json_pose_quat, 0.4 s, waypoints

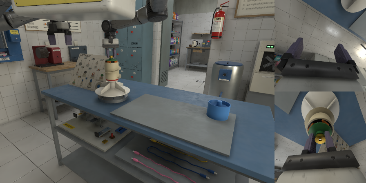R 494 146 294, 0 -1 -100, -62 78 -1, 29. L 289 344 375, 0 0 -100, 0 -100 0, 94. Base. Camera -438 -314 404, 90 27 -33, 29 -96 1
{"right": {"position": [0.494, 0.146, 0.294], "rotation": [0.001, -0.331, 0.944, -0.003], "gripper": 0.029}, "left": {"position": [0.289, 0.344, 0.375], "rotation": [0.000, 1.000, 0.000, -0.001], "gripper": 0.094}, "base": [0.000, 0.000, 0.000]}

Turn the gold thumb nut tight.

{"right": {"position": [0.494, 0.146, 0.293], "rotation": [0.000, -0.172, 0.985, -0.003], "gripper": 0.026}}
